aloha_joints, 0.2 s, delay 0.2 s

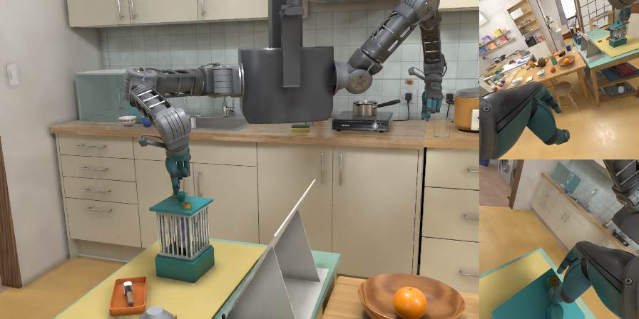R joints 98 55 -111 81 -66 110 28, 467 -393 243, 0 2 -100, -100 5 0, 18, tips 15 24 124, 15 70 126, 7 43 74, -10 40 66. L joints -17 147 -116 120 49 84 24, -17 546 332, -3 -17 -98, -99 17 0, 23, tips 15 -20 124, 15 -73 125, 7 -43 74, -10 -40 66. Torso joints 386. Base. Camera 1837 -311 644, -97 7 -23, 8 100 -3
[-0.293, 2.564, -2.019, 2.086, 0.856, 1.463, 0.412, 0.24, 0.015, -0.020, 0.124, 0.015, -0.073, 0.125, 0.007, -0.043, 0.074, -0.010, -0.040, 0.066, 1.703, 0.965, -1.930, 1.415, -1.148, 1.911, 0.483, 0.19, 0.015, 0.024, 0.124, 0.015, 0.070, 0.126, 0.007, 0.043, 0.074, -0.010, 0.040, 0.066, 0.386, 0.000, 0.000, 0.000]

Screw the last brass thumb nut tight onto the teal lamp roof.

[-0.292, 2.563, -2.019, 2.086, 0.856, 1.462, 0.411, 0.24, 0.015, -0.020, 0.124, 0.015, -0.073, 0.125, 0.007, -0.043, 0.073, -0.010, -0.040, 0.066, 1.823, 0.961, -2.063, 1.720, -1.590, 1.909, -0.208, 0.19, 0.015, 0.023, 0.124, 0.015, 0.070, 0.126, 0.006, 0.043, 0.074, -0.010, 0.041, 0.066, 0.387, 0.000, 0.000, 0.000]
